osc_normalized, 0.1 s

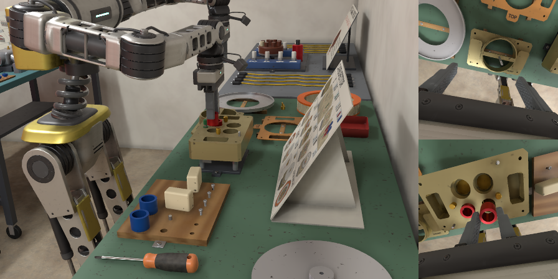R 404 -10 151, 0 0 -100, 1 -100 0, 31. L 355 322 213, 0 0 -100, 2 -100 0, 110. Base. Camera 694 -1163 529, -24 90 -36, 97 24 -4

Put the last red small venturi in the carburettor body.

[-0.002, -0.002, -0.009, 0.000, 0.000, 0.000, 0.53, 0.000, 0.000, 0.000, 0.000, 0.000, 0.000, -1.00, 0.000, 0.000, 0.000]
